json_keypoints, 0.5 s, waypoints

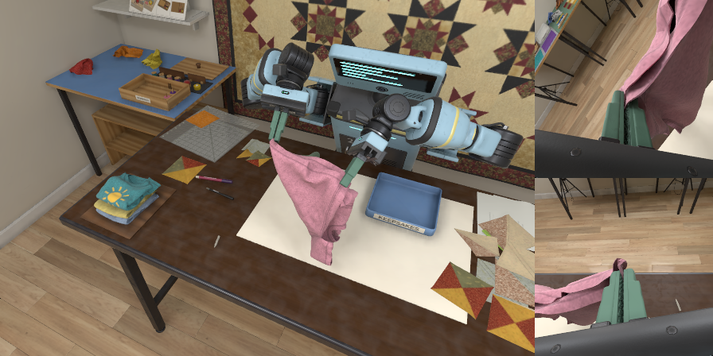R 649 -157 403, 82 12 -56, 21 -97 9, 3. L 646 29 330, 80 -21 -56, -59 -40 -70, 3. Base. Camera 1265 152 900, -65 -35 -68, -46 89 -1
{"right": {"points": [550.8, -171.5, 471.0, 646.2, -145.5, 402.2, 651.1, -167.7, 404.3]}, "left": {"points": [549.3, 54.3, 397.3, 638.7, 24.2, 322.2, 652.4, 33.3, 338.3]}, "base": [0.0, 0.0, 0.000]}

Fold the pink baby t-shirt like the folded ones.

{"right": {"points": [559.9, -190.6, 462.6, 651.8, -161.4, 390.0, 662.5, -183.0, 399.6]}, "left": {"points": [557.6, 48.8, 412.5, 647.1, 20.0, 337.3, 659.2, 26.1, 352.0]}}
